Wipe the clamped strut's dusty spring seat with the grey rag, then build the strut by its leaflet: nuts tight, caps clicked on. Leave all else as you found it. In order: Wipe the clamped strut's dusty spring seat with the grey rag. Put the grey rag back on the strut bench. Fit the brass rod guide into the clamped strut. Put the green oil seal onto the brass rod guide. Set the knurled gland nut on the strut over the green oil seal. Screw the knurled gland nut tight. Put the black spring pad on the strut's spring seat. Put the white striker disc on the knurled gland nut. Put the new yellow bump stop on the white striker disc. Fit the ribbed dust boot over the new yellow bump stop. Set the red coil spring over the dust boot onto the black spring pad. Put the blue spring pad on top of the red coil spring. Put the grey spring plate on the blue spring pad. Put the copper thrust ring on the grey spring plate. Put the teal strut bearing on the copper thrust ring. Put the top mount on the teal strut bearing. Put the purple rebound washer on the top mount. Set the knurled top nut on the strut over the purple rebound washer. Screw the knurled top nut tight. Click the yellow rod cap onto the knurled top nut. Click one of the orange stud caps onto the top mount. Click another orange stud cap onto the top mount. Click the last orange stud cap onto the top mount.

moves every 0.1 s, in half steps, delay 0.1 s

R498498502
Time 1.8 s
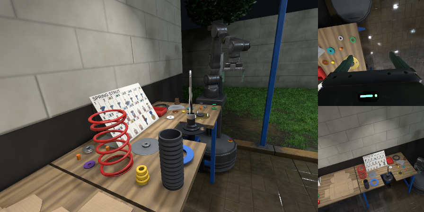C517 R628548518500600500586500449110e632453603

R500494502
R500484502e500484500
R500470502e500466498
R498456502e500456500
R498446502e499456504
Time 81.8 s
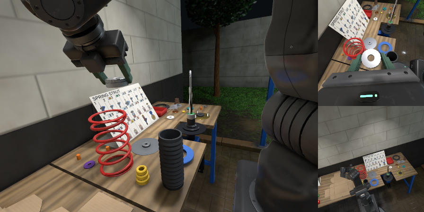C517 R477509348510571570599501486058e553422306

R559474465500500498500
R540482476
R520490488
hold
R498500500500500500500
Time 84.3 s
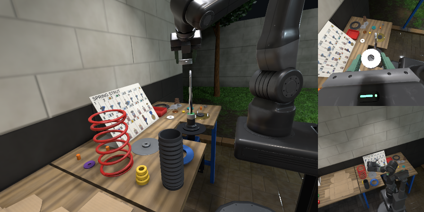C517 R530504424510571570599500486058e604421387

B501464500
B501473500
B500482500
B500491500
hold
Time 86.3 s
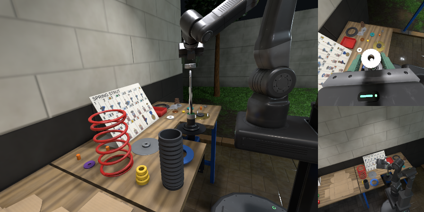C517 R540511453510571570599500486058e611421404

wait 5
R498500500
hold
hold
hold
R502518500
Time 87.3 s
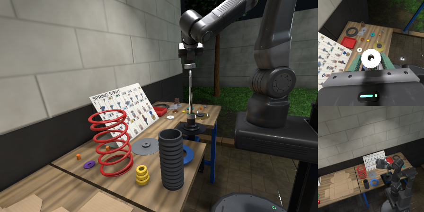C517 R540511453510571570599500486058e611421404

R502542502
R500566502
R500580500
R502580500
R502574500
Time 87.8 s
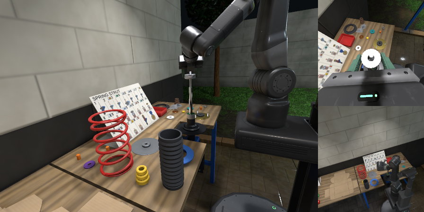C517 R540526453510571570599500486058e601422404

R502562500
R502554500
R500562500
R500580500
R500592498
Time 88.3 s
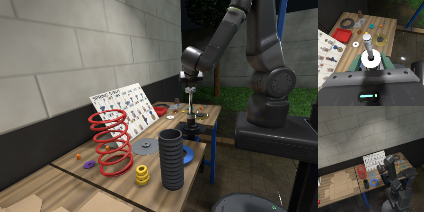C517 R540545453510571570599500486058e583425404

R500596498
R500594498
R500586500
R500568498
R500548498
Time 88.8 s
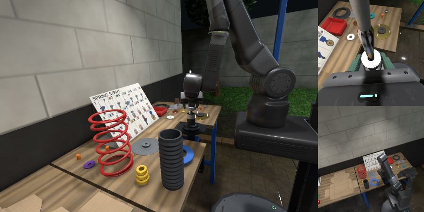C517 R540571453510571570599499486058e550441408

R500532498
R500522498
R500512498
hold
hold
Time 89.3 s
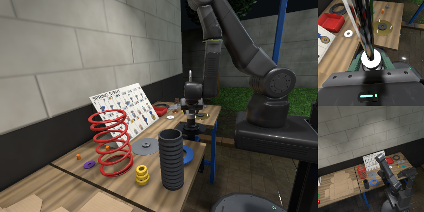C517 R541576453510570570599500486058e544445409

R500504500500520502500
R500504500500542502500
R502504500500556502500
R502504500498564502500
R502504498498568502500
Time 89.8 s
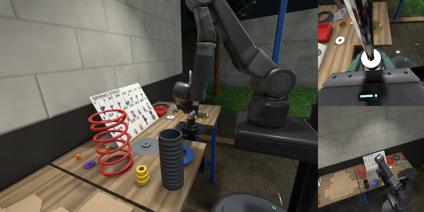C517 R541576453533570564589500455058e542447406

R504504497498568502500
R504504497500568502500
R503504495500568502500
R503504495500568502500
R503504495501570504500
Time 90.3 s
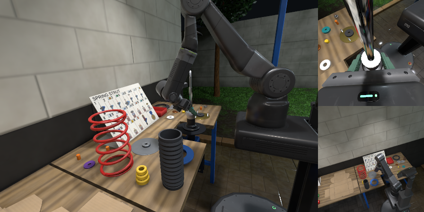C517 R542576452566570527538500408058e537453416

R501504494501570504500
R501504494500570502500
R501504494500568502500
R501504494502568502500
R501504494502570502500
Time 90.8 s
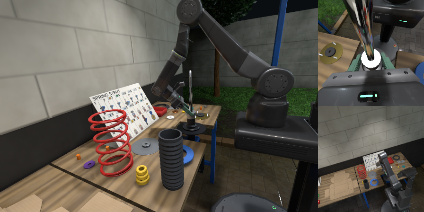C517 R542576451570570486481500402058e537456428

R499504492502570502500
R499504492502570502500
R499504492502570502500
R499504492502568502500
R497504494502568502500
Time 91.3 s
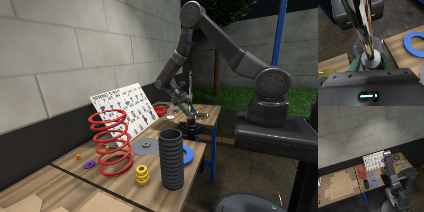C517 R541576450544570444421501439058e545455446

R497504494502570502500
R497504494502570502500
R495504495502570502500
R495504495502570502500
R495504495502568502500
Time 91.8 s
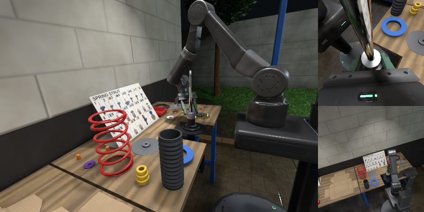C517 R540576450506570429400501493058e555452454

R495504495502568502500
R495504497502570502500
R495504497502570502500
R493504497502568500500
R494504499500568500500
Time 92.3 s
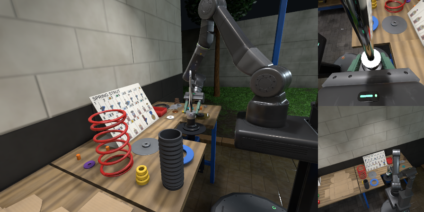C517 R539576450461570441416500555058e569446458

R494504499500568500500
R496504499502568500500
R496504499502568500500
R496502501500568500500
R494502501500568500500
